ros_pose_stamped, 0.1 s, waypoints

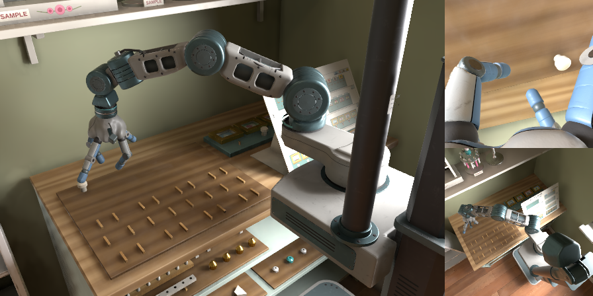R 618 404 82, 12 7 -99, 84 53 14, 41, tips 0 -30 157, 124 0 138, 0 30 157, -124 0 138. Base. Camera -375 693 645, 72 -51 -48, -59 -80 -4
pose: {position: {x: 0.6182, y: 0.4043, z: 0.0818}, orientation: {x: 0.483, y: 0.873, z: 0.061, w: 0.034}}
gripper: {position: 0.0412}
thumb: {thumb_x: 0.0000, thumb_y: -0.0301, thumb_z: 0.1572}
index: {index_x: 0.1242, index_y: 0.0000, index_z: 0.1380}
middle: {middle_x: 0.0000, middle_y: 0.0301, middle_z: 0.1570}
ring: {ring_x: -0.1241, ring_y: 0.0000, ring_z: 0.1380}
base: {forward: 0.0000, left: 0.0000, turn_left: 0.000}

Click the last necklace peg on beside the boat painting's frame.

pose: {position: {x: 0.6289, y: 0.4847, z: 0.0706}, orientation: {x: 0.482, y: 0.873, z: 0.065, w: 0.037}}
gripper: {position: 0.0421}
thumb: {thumb_x: 0.0000, thumb_y: -0.0299, thumb_z: 0.1564}
index: {index_x: 0.1239, index_y: 0.0000, index_z: 0.1383}
middle: {middle_x: 0.0000, middle_y: 0.0305, middle_z: 0.1568}
ring: {ring_x: -0.1238, ring_y: 0.0000, ring_z: 0.1385}
base: {forward: 0.0000, left: 0.0000, turn_left: 0.001}
